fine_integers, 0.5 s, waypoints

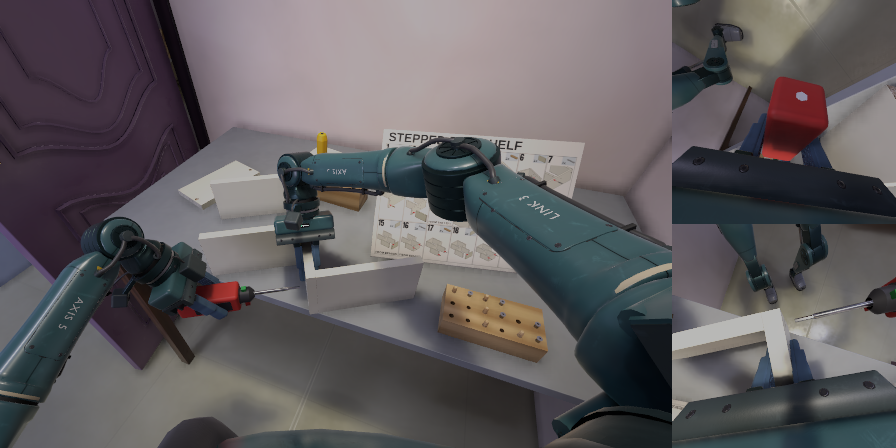R 503 -132 81, -45 9 -89, 21 98 0, 18. L 504 43 79, -11 -50 -86, 98 -20 0, 42. Base. Head -22 42. Camera 108 -31 580, 69 -28 -67, -37 -93 0
50311,-13238,8097,-2803,-26563,-666,1786,50363,4300,7894,21251,17309,-5940,4168,0,0,0,-3823,7330

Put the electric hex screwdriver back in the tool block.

50215,-13283,8096,-2682,-26596,-750,3986,50709,6020,9918,21269,17206,-5822,3177,13,-29,-5,-3821,7325
